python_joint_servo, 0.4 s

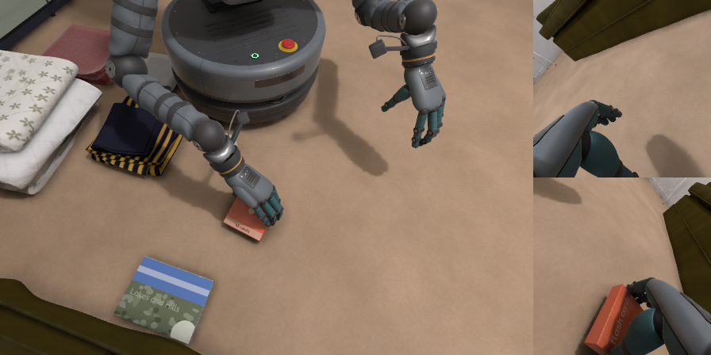R joints 8 33 -23 99 37 -55 -15, 434 -173 36, 5 -8 -100, 81 59 0, 96, tips 15 -11 124, 21 108 123, 4 102 126, -13 103 122, -28 99 105. L joints 14 29 -14 117 20 -86 24, 450 200 156, 0 0 -100, -100 0 0, 96, tips 15 12 123, 21 -106 124, 4 -106 125, -13 -107 122, -28 -104 102. Torso joints 25. Camera 682 -290 650, -43 24 -87, 45 89 3
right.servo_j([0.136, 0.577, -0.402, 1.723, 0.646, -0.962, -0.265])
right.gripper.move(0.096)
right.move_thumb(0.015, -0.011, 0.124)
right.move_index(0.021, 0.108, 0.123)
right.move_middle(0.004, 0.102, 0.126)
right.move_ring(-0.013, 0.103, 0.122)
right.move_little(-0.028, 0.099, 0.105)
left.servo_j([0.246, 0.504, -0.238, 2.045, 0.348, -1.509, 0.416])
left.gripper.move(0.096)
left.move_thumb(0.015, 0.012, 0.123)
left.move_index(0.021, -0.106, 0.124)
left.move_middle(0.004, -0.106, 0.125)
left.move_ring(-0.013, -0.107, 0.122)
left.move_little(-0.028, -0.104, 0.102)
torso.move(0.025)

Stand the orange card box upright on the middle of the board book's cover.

right.servo_j([0.142, 0.599, -0.292, 1.682, 0.873, -1.022, -0.187])
right.gripper.move(0.086)
right.move_thumb(0.015, 0.012, 0.128)
right.move_index(0.021, 0.096, 0.127)
right.move_middle(0.004, 0.094, 0.126)
right.move_ring(-0.013, 0.099, 0.122)
